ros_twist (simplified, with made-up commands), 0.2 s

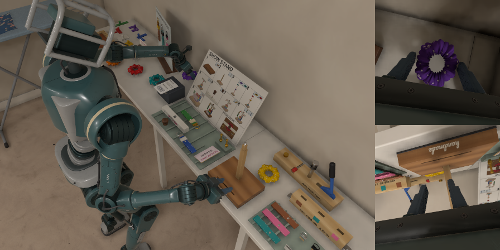R 356 -443 875, 86 -1 -51, 1 100 -1, 40. L 678 252 852, 46 -1 -89, -2 -100 1, 83. Base. Camera -149 -914 1932, 39 57 -72, 82 -58 -1

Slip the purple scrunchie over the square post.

right_twist: {linear: {x: 0.000, y: 0.000, z: 0.000}, angular: {x: 0.00, y: 0.00, z: 0.00}}
right_gripper: {position: 0.040}
left_twist: {linear: {x: -0.059, y: 0.003, z: 0.212}, angular: {x: -0.03, y: -0.06, z: -0.48}}
left_gripper: {position: 0.083}
cmd_vel: {linear: {x: 0.000, y: 0.000}, angular: {z: 0.00}}
